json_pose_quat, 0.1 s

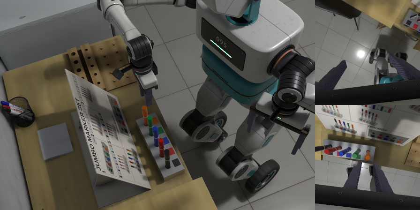R 408 -79 207, 0 0 -100, -24 -97 0, 34. L 249 330 306, 0 0 -100, 33 -94 0, 128. Base. Camera 820 625 1398, -30 -46 -84, -79 61 -6
{"right": {"position": [0.408, -0.079, 0.207], "rotation": [0.001, -0.993, 0.122, -0.002], "gripper": 0.034}, "left": {"position": [0.249, 0.330, 0.306], "rotation": [0.002, 0.986, 0.168, 0.001], "gripper": 0.128}, "base": [0.000, 0.000, 0.000]}

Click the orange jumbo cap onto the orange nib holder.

{"right": {"position": [0.386, -0.074, 0.243], "rotation": [-0.001, -0.993, 0.122, 0.002], "gripper": 0.074}}
